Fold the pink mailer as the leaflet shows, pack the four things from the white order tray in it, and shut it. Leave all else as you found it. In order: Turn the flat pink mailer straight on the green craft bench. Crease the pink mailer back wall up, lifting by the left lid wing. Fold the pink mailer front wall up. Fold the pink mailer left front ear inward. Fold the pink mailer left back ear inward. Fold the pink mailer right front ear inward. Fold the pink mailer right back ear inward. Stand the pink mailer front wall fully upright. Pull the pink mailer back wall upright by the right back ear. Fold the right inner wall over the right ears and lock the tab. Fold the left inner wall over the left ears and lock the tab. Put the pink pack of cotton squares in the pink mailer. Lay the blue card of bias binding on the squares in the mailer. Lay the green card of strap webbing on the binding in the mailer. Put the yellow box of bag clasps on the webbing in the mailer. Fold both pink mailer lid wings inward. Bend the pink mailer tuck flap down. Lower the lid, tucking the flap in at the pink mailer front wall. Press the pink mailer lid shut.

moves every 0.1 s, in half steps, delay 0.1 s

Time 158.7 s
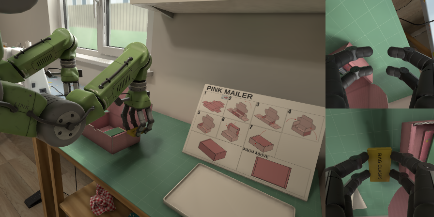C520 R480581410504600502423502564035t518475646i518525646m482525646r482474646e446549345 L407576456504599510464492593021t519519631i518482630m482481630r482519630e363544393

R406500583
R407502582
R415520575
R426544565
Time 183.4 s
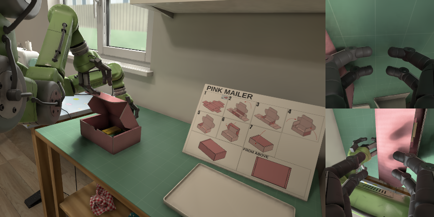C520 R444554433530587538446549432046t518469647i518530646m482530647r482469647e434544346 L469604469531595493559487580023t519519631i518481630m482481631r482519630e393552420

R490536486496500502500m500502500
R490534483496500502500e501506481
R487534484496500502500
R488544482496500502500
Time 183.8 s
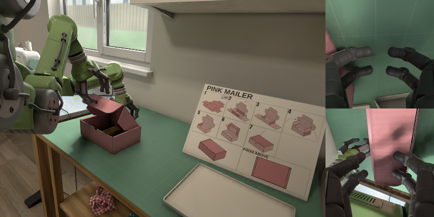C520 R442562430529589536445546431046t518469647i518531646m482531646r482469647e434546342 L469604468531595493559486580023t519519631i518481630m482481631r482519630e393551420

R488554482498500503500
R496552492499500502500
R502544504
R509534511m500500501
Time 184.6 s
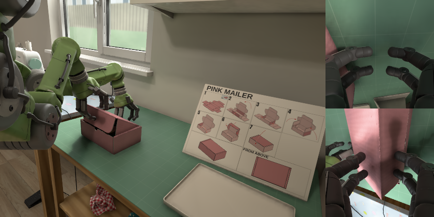C520 R442578430527590534444543430048t518469647i518533647m482533647r482469647e435552339 L469604469531595493559487580022t519519631i518481630m482482631r482519630e394551420

R498516496512500489500i500498500
R496518492517500485500i500497501m500496500 Li500500501
R494518491516500487500
R494510491500500500500i500497500
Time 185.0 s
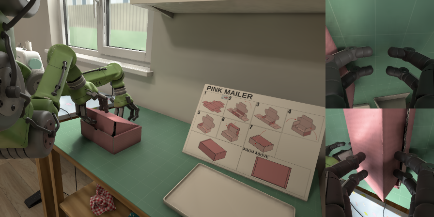C520 R441581429534584542447554434046t518469647i518531647m482531647r482469647e435556333 L469604468531595493559487580022t519519631i518481631m482482631r482519630e394551420

R496500492484500513500m500497500
R496494495474500521500 Li500500499m500498500
R495490497471500524500i500500499m500500499
R495492494471500524500t500501500i500501500
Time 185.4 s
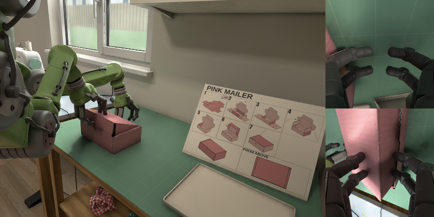C520 R441581428525592530443539428046t518468647i518529647m482529647r482468647e435552340 L469604469531595493559487580022t519519631i518481631m482481631r482519630e393551420

R495496494471500524500t500502500m500502500r500502500
R496504495471500524500 Lm500501500
R496510495472500522500t500503500i500501500r500504500
R496514495479500517500
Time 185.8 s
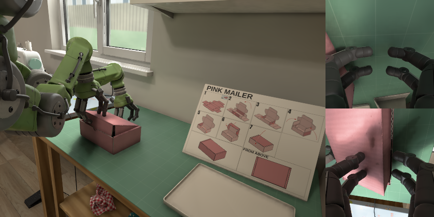C520 R439581427508599511438513423046t518468647i518530647m482531647r482467647e436546349 L469604468531595493559487580022t519519631i518481630m482480631r482519630e393551420

R496518495486500510500
R497522493494500505500t500500499r500505500
R497522493t500499500r500505500
R498516496r500505499
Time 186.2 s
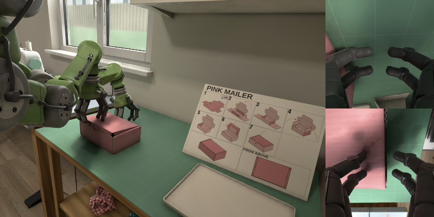C520 R439585426501600502437502422045t518470646i518531647m482531647r482468647e437546351 L469604469531595493559487580022t519519630i518481630m482481631r482519630e393551420

R498512499
R498508499
hold
R499502497r500498501
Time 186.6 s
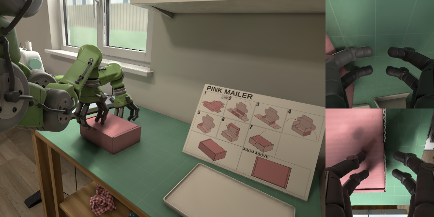C520 R438588426501600502437502422046t518469647i518531647m482531647r482472646e437547350 L469604468531595493559487580022t519519630i518481630m482481631r482519630e393551420

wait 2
Rr500497500
R499494497 L498496503
R494462491 L495480525
R494428481501500498500 L490462549
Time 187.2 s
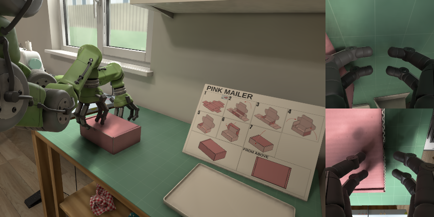C520 R438583425501600502437502422046t518469647i518531647m482531647r482469646e437545350 L468602472531595493559486580022t519519630i518481630m482481631r482519630e394550421

R511424464506504495500 L475450553
R535438446511508491500r500501500 L459450545
R554462435515510489500e503496425 L449450535
R567480432518510488500e503510415 L447450531e480490518
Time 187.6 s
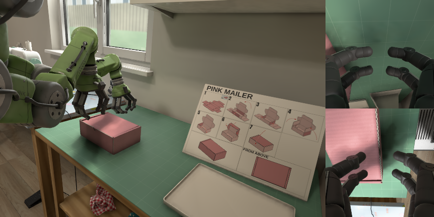C520 R444572415507599510434512425046t518469647i518531647m482531647r482469646e437541338 L461593481532595493559486580022t519519630i518481630m482481631r482519630e392546427

R571490432519510486500 L444450532e482490519
R571492432519510486500 L444452532
R571490432519512486500 L443452534
R571492432517512485500 L444452532
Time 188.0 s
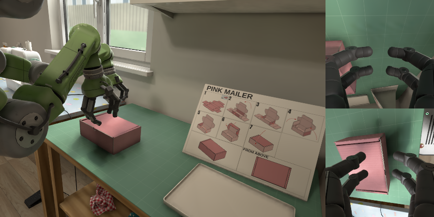C520 R459570402516596524431528433046t518469647i518531647m482531647r482469646e436546320 L449582488532595493559486580022t519519630i518481630m482481631r482519630e388544430

R571492432517512485500 L444450532
R566492436517512485500 L448454530
R541494458511508491500 L466470518
R516496484
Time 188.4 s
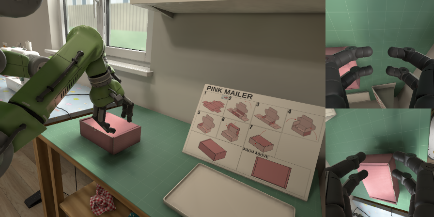C520 R472569390526591533429541443046t518469647i518531647m482531647r482469646e429550308 L439573494532595493559486580022t519519630i518481630m482481631r482519630e385539434

Re502518508
R501500498499500497500
hold
hold
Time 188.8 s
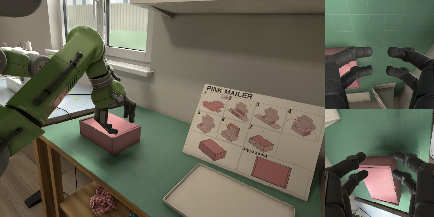C520 R473569390527591533430542443046t518469647i518531647m482531647r482469646e429551308 L439574494531595493559487580022t519519630i518481630m482481631r482519630e385539434

hold
L498498499
hold
hold
Re503508509
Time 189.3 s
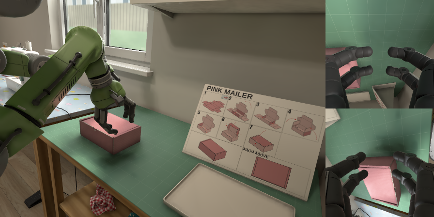C520 R473569390527591533430542443046t518469647i518531647m482531647r482469646e429551308 L439574494531595493559487580022t519519630i518481630m482481631r482519630e385539434

hold
hold
hold
hold
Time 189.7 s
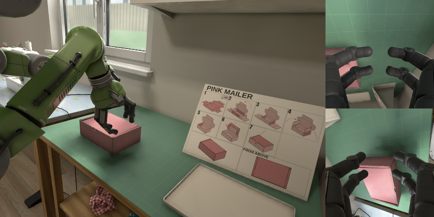C520 R473569390527591533430542443046t518469647i518531647m482531647r482469646e429552309 L439574494531595493559487580022t519519630i518481630m482481631r482519630e385539434

hold
hold
hold
hold
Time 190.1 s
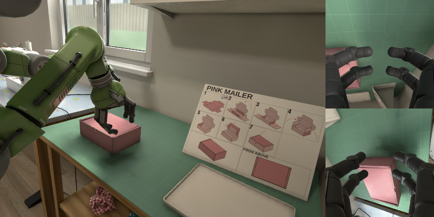C520 R473569390527591533430542443046t518469647i518531647m482531647r482469646e429552309 L439574494531595493559487580022t519519630i518481630m482481631r482519630e385539434

hold
hold
hold
hold
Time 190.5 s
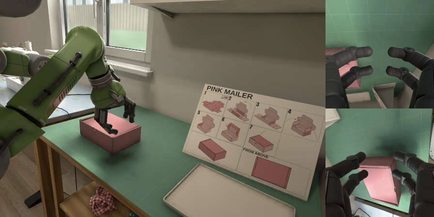C520 R473569390527591533430542443046t518469647i518531647m482531647r482469646e429552309 L439574494531595493559487580022t519519630i518481630m482481631r482519630e385539434

done
